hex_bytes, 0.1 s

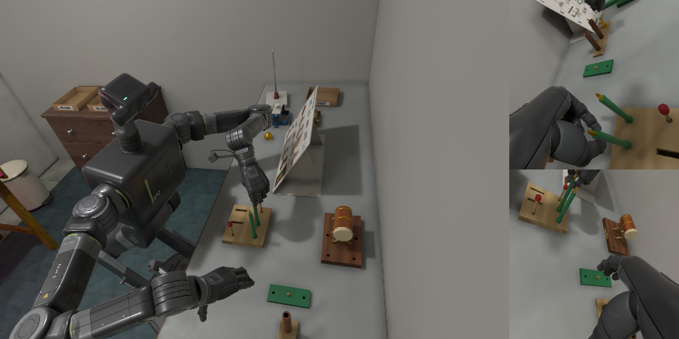R -167 753 385, 0 100 0, 66 0 75, 96, tips 15 -20 119, 21 114 119, 4 115 121, -13 115 117, -28 112 97. L -93 782 731, 0 100 0, -38 0 92, 1, tips 15 -34 124, 16 -57 125, 7 -44 72, -10 -40 63, -21 -39 57. Base. Camera 925, -8 66 75, 99 12 0

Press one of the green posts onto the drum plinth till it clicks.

8008008008008008000008008008008008008008008008008008008008008008007FF8027B6800800800FFF8037E27FA80583A7F3800800800800800800800800800800800800
